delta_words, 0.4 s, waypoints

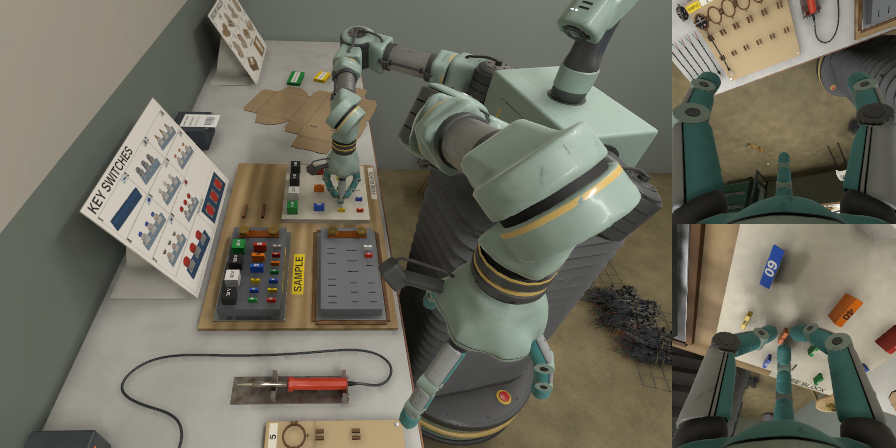R 39 709 842, 0 100 0, 2 0 100, 19, tips 0 -18 146, 15 9 146, -15 9 147. L 148 401 203, 0 100 0, -21 0 98, 142, tips 0 82 147, 71 -41 147, -71 -41 147. Base. Camera 754, 3 70 72, 100 -4 0

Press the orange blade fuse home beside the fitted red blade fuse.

R down 2 tipaway 0 close 13t500507500i494497500m506496500 L right 0 B500500500
